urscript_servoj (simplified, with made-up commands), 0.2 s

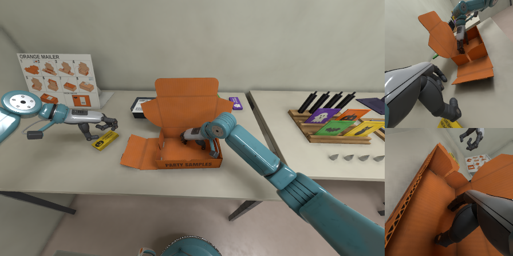R joints 53 11 -51 92 43 -71 -21, 525 31 17, 18 -4 -98, 30 95 2, 73, tips 12 2 124, 19 88 125, 4 91 125. L joints 28 67 -8 97 102 -71 -43, 481 377 108, 2 -14 -99, -61 79 -12, 31, tips 16 -15 107, 16 -79 108, 6 -43 74. Torso joints 228. Base. Head 5 47. Camera 179 6 502, 68 6 -73, 9 -100 0
right: servoj([0.9261, 0.1874, -0.8846, 1.6108, 0.7491, -1.2378, -0.3655])
right: rq_move(60)
right: set_thumb([0.012, 0.002, 0.124])
right: set_index([0.019, 0.088, 0.125])
right: set_middle([0.004, 0.091, 0.125])
left: servoj([0.4922, 1.1752, -0.1431, 1.6960, 1.7771, -1.2478, -0.7553])
left: rq_move(173)
left: set_thumb([0.016, -0.015, 0.107])
left: set_index([0.016, -0.079, 0.108])
left: set_middle([0.006, -0.043, 0.074])
set_torso([0.228])
set_base([0.000, 0.000, 0.0000])
set_head([0.0856, 0.8193])

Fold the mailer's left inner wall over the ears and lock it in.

right: servoj([0.9167, 0.1854, -0.8959, 1.5850, 0.7476, -1.2282, -0.3789])
right: set_thumb([0.015, 0.003, 0.124])
right: set_index([0.021, 0.090, 0.125])
left: servoj([0.4990, 1.1718, -0.1475, 1.6889, 1.7755, -1.2513, -0.7581])
left: rq_move(171)
left: set_thumb([0.016, -0.014, 0.109])
left: set_index([0.016, -0.080, 0.111])
left: set_middle([0.006, -0.043, 0.076])
set_base([0.000, 0.000, -0.0001])
